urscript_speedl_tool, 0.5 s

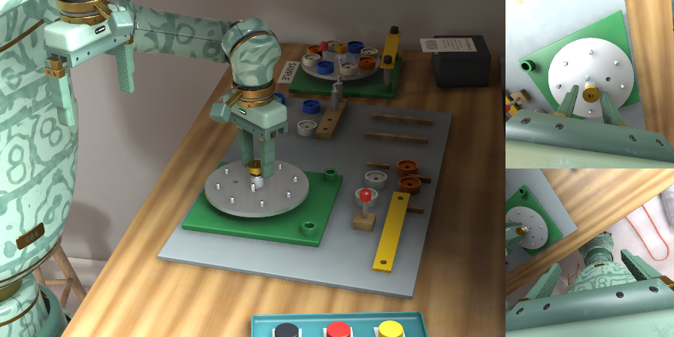R -233 500 1050, 0 100 0, -57 0 -82, 110. L -18 708 1216, 1 100 0, -63 1 78, 41. Base. Camera 794, -2 51 86, 100 4 0

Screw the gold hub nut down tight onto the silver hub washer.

speedl(in_tool([0.000, 0.000, 0.000, 0.00, 0.00, 0.00]), a=5) # right
rq_move(0) # right
speedl(in_tool([0.001, 0.001, -0.001, -0.01, 0.00, -2.02]), a=5) # left
rq_move(160) # left
set_base([0.000, 0.000, 0.000])
